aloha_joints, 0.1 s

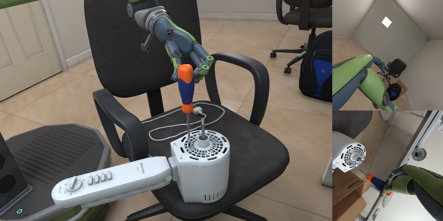R joints 88 55 15 122 38 -93 -95, 8 -722 774, -91 -36 -22, 41 -88 -25, 24, tips 27 47 145, 24 87 145, 6 85 146. L joints -21 51 0 139 -4 -83 56, 533 -87 1014, 38 -88 -27, -92 -36 -12, 118, tips 15 27 141, 23 -110 144, 6 -110 144. Torso joints 524. Camera -432 -980 987, 72 47 -52, 50 -86 -10
[-0.364, 0.897, 0.003, 2.426, -0.074, -1.444, 0.975, 1.00, 0.015, 0.027, 0.141, 0.023, -0.110, 0.144, 0.006, -0.110, 0.144, 1.540, 0.965, 0.254, 2.131, 0.667, -1.630, -1.663, 0.21, 0.027, 0.047, 0.145, 0.024, 0.087, 0.145, 0.006, 0.085, 0.146, 0.524]

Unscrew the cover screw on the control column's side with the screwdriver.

[-0.364, 0.897, 0.003, 2.426, -0.074, -1.444, 0.975, 1.00, 0.015, 0.027, 0.141, 0.023, -0.110, 0.144, 0.006, -0.110, 0.144, 1.537, 0.971, 0.254, 2.129, 0.669, -1.633, -1.662, 0.08, 0.027, 0.085, 0.132, 0.023, 0.065, 0.143, 0.006, 0.068, 0.143, 0.524]
